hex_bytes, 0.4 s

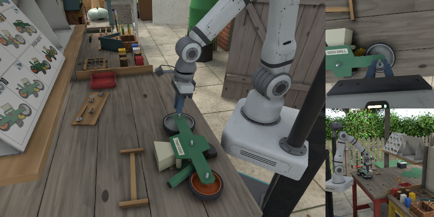R 58 461 666, -10 99 -2, -22 0 98, 21. Base. Camera 568, 0 57 82, 100 0 0

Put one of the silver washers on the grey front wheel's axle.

7E47FC8E1800800800FF9800800800
